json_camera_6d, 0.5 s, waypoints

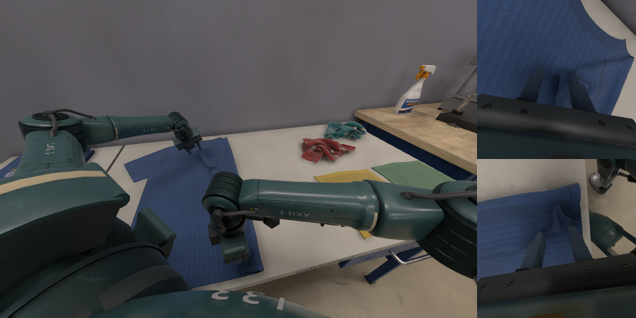R -9 224 394, 7 79 61, 22 59 -78, 38. L -214 -50 768, 4 39 92, 88 -45 16, 42. Base. Head 37 37. Camera 1284, 0 -80 -60
{"right": {"position": [-0.009, 0.224, 0.394], "rotation": [0.974, -0.184, 0.133, 0.217, 0.587, -0.780], "gripper": 0.038}, "left": {"position": [-0.214, -0.050, 0.768], "rotation": [-0.479, -0.799, 0.364, 0.877, -0.454, 0.156], "gripper": 0.042}, "base": [0.000, 0.000, 0.000], "head": [0.649, 0.649]}

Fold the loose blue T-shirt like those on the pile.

{"right": {"position": [0.015, 0.163, 0.374], "rotation": [0.970, -0.139, 0.198, 0.242, 0.584, -0.775], "gripper": 0.041}, "left": {"position": [-0.230, -0.075, 0.679], "rotation": [-0.444, -0.782, 0.437, 0.885, -0.308, 0.349], "gripper": 0.042}, "base": [0.000, 0.000, 0.000], "head": [0.648, 0.649]}
